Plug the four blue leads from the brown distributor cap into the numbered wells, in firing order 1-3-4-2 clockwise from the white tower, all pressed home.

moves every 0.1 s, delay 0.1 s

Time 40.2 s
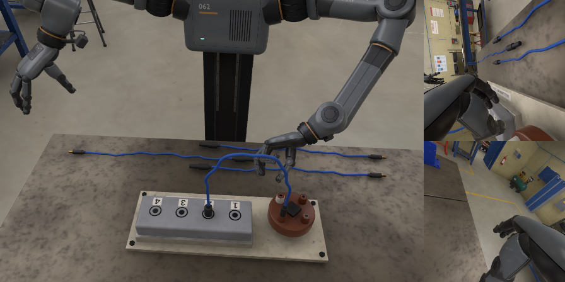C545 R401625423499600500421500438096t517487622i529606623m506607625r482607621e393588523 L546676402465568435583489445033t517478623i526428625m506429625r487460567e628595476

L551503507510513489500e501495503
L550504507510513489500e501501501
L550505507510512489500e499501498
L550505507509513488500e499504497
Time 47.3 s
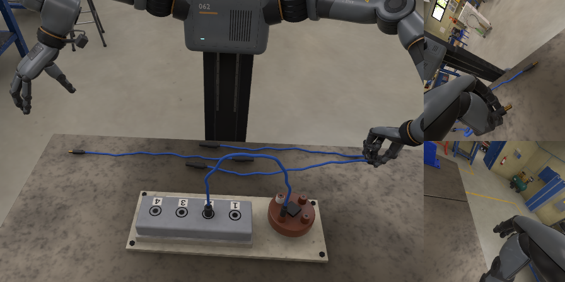C545 R401625423499600500421500438096t517487622i529606623m506607625r482607621e393588523 L617674412472594481526489404008t516468623i524443625m506442624r486458556e628597476

L479496483493489515500e502503502
L478495483492489515500
L478496483492489514500
L477496483492489514500
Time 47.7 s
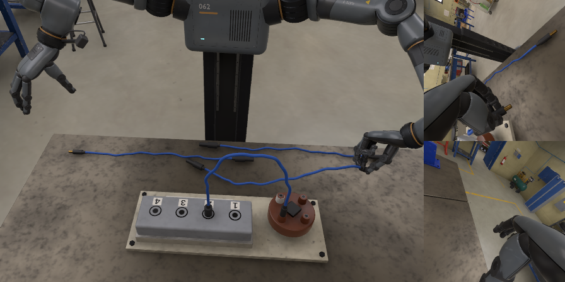C545 R401625422499600500421500438096t517487622i529606623m506607625r482607621e393588523 L607671403457584466544487411008t516468623i524443625m506442624r486458556e629598477

L476496483491489514500
L475496483489489513500
L473496483489489512500
L472496484489489512500
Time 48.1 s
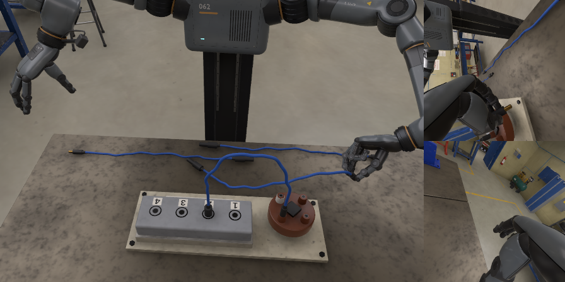C545 R401625422499600500421500438096t517487622i529606623m506607625r482607621e393588523 L597669395449569449561486422008t516468623i524443625m506442624r486458556e632600480

L475495485489489513500
L478494488489490514500
L480493490490490514500
L482493491490490513500
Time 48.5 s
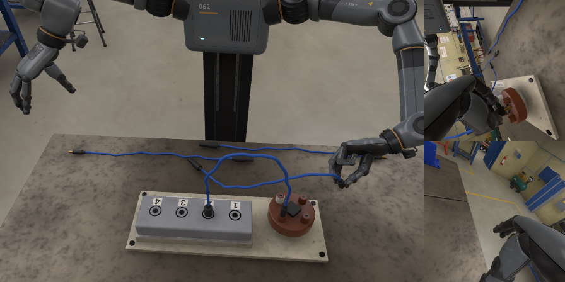C545 R401625423499600500421500438096t517487622i529606623m506607625r482607621e393588523 L586666388447550431574488434008t516468623i524443625m506442624r486458556e634602483

L483493492490489513500
L483494491489489513500
L480496488488489512500t508463482r500499500
L476498484489489511500e499513497
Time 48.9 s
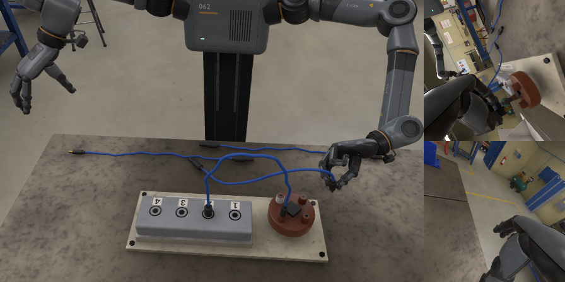C545 R401625423499600500421500438096t517487622i529606623m506607625r482607621e393588523 L578662383451529418585496448008t516468623i524443625m506442624r486458556e636605487

L474502481492492508500e494515489
L475506480495495505500
L479509482
L485510486
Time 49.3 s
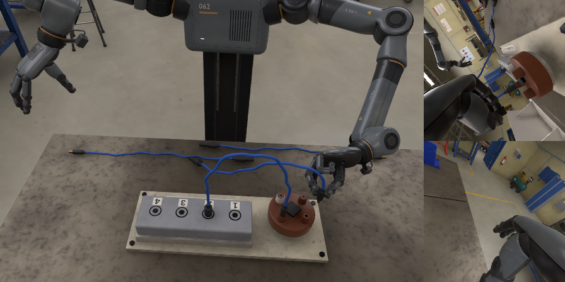C545 R401625423499600500421500438096t517487622i529606623m506607625r482607621e393587523 L568662375459513410591501458008t517468623i524443625m506442624r486457556e634612483

L491505493
hold
hold
hold
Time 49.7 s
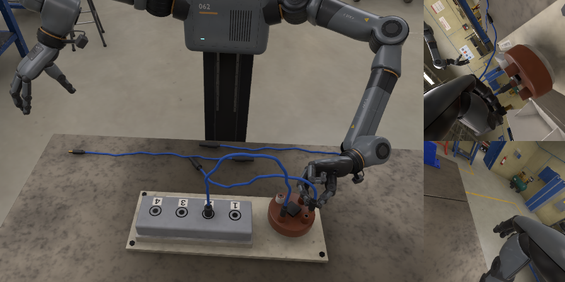C545 R401625422499600500421500438096t517487622i529606623m506607625r482607621e393587523 L564664371459512410591501459008t517468623i524443625m506442624r486457556e631615479

L500500500
hold
hold
hold
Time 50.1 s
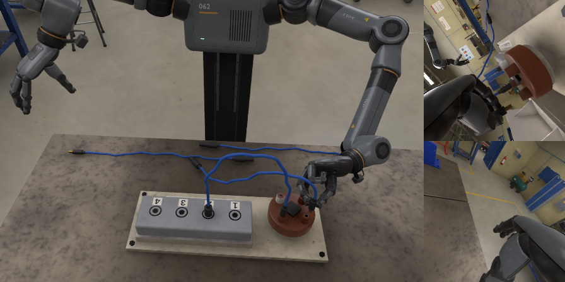C545 R401625422499600500421500438096t517487622i529606623m506607625r482607621e393587523 L564664371459513410591501459008t517468623i524443625m506442624r486457556e631615479

hold
L499505501502500501500
L498510501503500502500
L498512501503500501500
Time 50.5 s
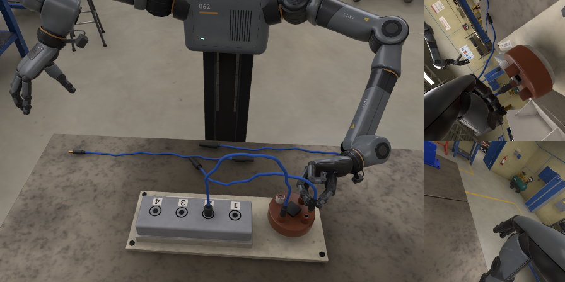C545 R401625423499600500421500438096t517487622i529606623m506607625r482607621e393587523 L564665372459513410591502459008t517468623i524443625m506442624r486457556e631616479

L499509501503500501500
L500505501
hold
hold
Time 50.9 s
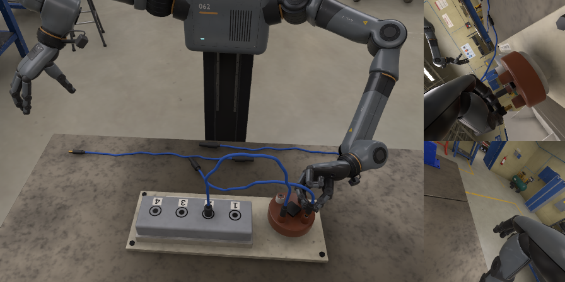C545 R401625422499600500421500438096t517487622i529606623m506607625r482607621e393587523 L564669372459516410591505459008t517468623i524443625m506442624r486457556e630617478

hold
hold
hold
hold
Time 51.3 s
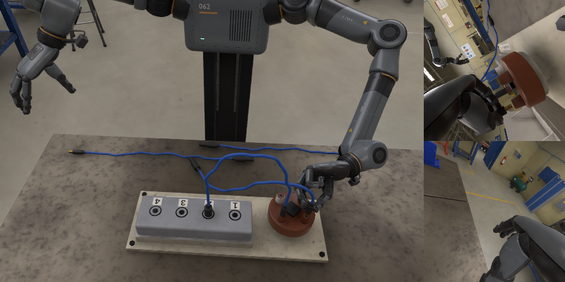C545 R401625423499600500421500438096t517487622i529606623m506607625r482607621e393587523 L564669372459516410591505459008t517468623i524443625m506442624r486457556e630618478

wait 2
L500501500
L500502500
L500503500
L500503500
L499504501
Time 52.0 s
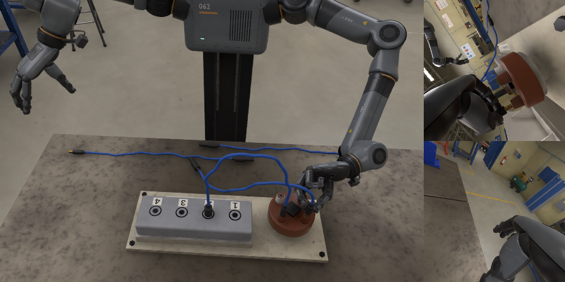C545 R401625423499600500421500438096t517487622i529606623m506607625r482607621e393587523 L564670372459516410591505459008t517468623i524443625m506442624r486457556e630618478

L499505501
L500505500
hold
L501505500
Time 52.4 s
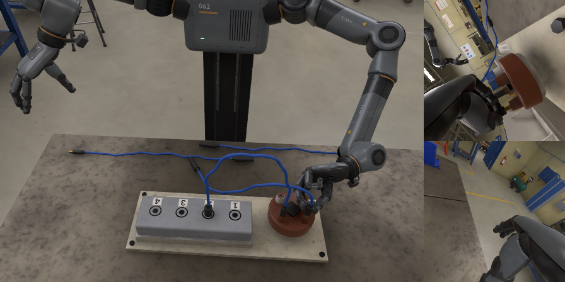C545 R401625423499600500421499438096t517487622i529606623m506607625r482607621e393587523 L563671372459516410591505459008t516468623i524444625m506442624r486457556e630619478

hold
hold
L501507500
L500508499
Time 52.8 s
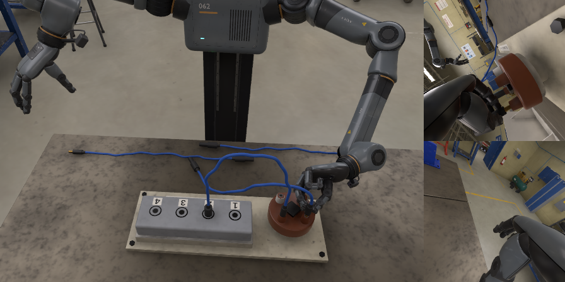C545 R401625423499600500421499438096t517487622i529606623m506607625r482607621e393587523 L563671372459515410591505459008t516468623i524444625m506442624r486457556e630619478

L501509499
hold
hold
hold
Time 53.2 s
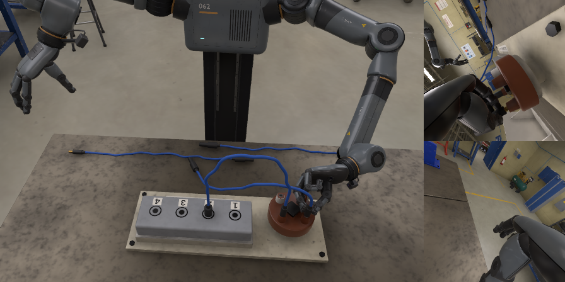C545 R401625423499600500421499438096t517487622i529606623m506607625r482607621e393587523 L563673372459516410591505459008t516468623i524443625m506442624r486457556e629620477

hold
L500506500
L501509500
hold
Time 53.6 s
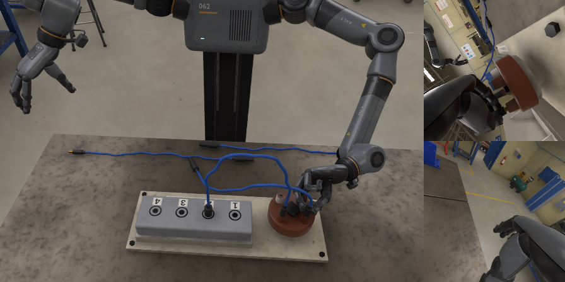C545 R401625423499600500421499438096t517487622i529606623m506607625r482607621e393587523 L563673372459515410591505459008t516468623i524444625m506442624r486457556e629620477

L501508499
hold
hold
hold
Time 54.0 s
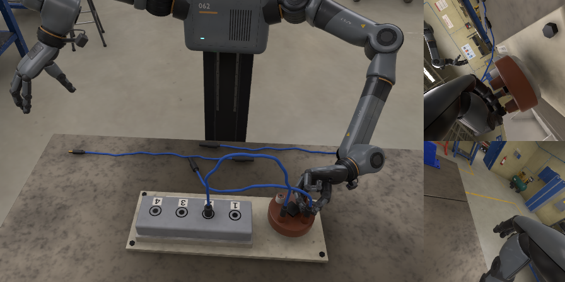C545 R401625423499600500421499438096t517487622i529606623m506607625r482607621e393587523 L563673372459515410591505459008t516468623i524444625m506442624r486457556e629621477

L501509499
L501511499
L501513499
L501515499
hold
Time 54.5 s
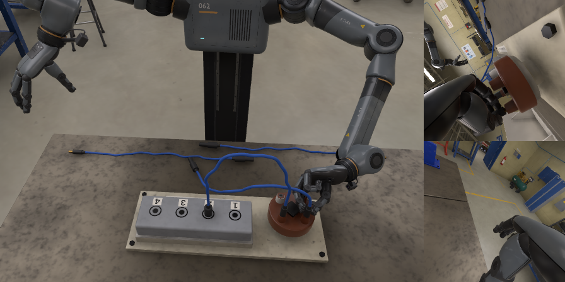C545 R401625423499600500421499438096t517487622i529606623m506607625r482607621e393587523 L563674372459514410591505459008t515468623i524444625m506442624r486457556e629621477

L502514499t507462481i498522490
hold
hold
L502506499
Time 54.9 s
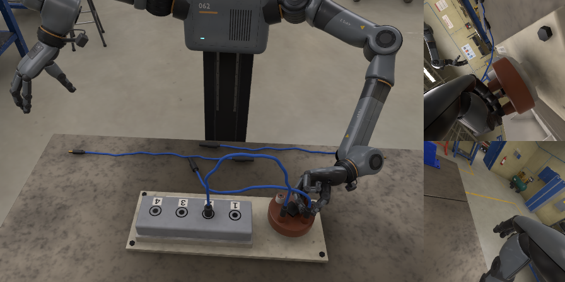C545 R401625423499600500421499438096t517487622i529606623m506607625r482607621e393587523 L563675372458514410591505459008t514468623i524444625m506442624r486457556e628622477

L502502499
L501499498
L501496498
L501495499
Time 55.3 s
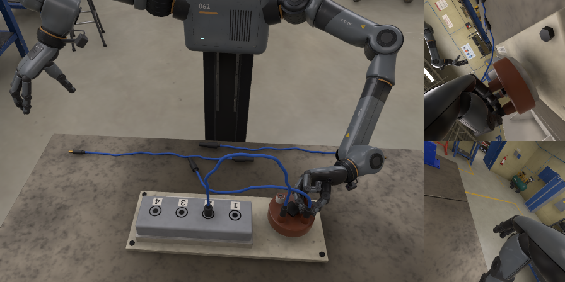C545 R401625423499600500421500438096t517487622i529606623m506607625r482607621e393587523 L563675372459516410591506459008t515468623i524444625m506442624r486457556e629621477

hold
hold
hold
L500498500t502479493i499512496m500509496
L500500500t499500500i500501500m500501500
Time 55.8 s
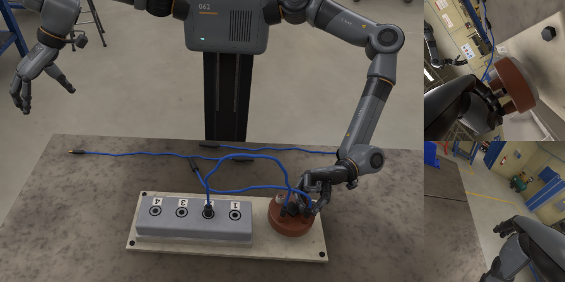C545 R401625422499600500421500438096t517487622i529606623m506607625r482607621e393587523 L563674372459517410591505459008t516468623i524444625m506442624r486457556e629620478

Lt500501500i500499500m500499500
L501499503t500501500i500499500m500499500e501495500
L507494516t500501499i500498499m500498499
L513489531501500500500t500502499i500498499m500497499
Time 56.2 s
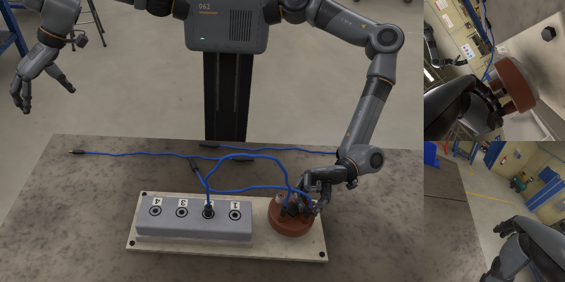C545 R401625423499600500421500438096t517487622i529606623m506607625r482607621e393587523 L563674373459516410591505459013t516470624i524442626m506440625r486457556e629620478

L513483540504499500500t500507500i501489499m500492500r500502504
L508477539509497500500t501511501i501485500m500487501r500503506
L501479529514495499500i501486500r500503507
L494485517516495498500i501492500m500493500r500501506
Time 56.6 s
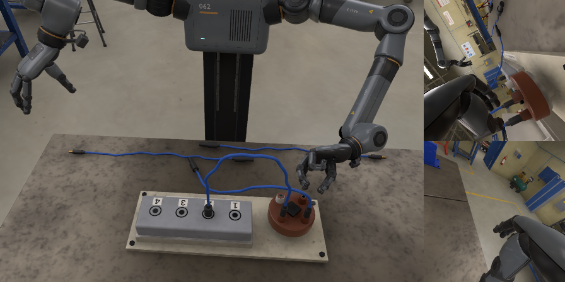C545 R401625423499600500421499438096t517487622i529606623m506607625r482607621e393587523 L569667387461522410592508462026t516476623i525433625m506433624r487459560e638609490

L487492509517495499500t500502500m500497500r500500504
L482498506518494500500r500500503
L476503506518494500500
L470508507518495499500
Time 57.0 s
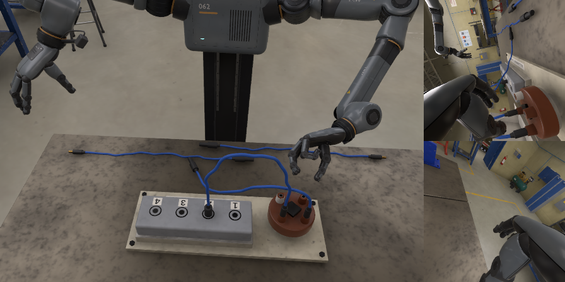C545 R401625422499600500421500438096t517487622i529606623m506607625r482607621e393587523 L564664393469545416595514473039t517481624i526425625m506426625r487460566e639602494

L465510512518495499500
L462511517517494498500
L462512520517494498500
L462513522518494499500
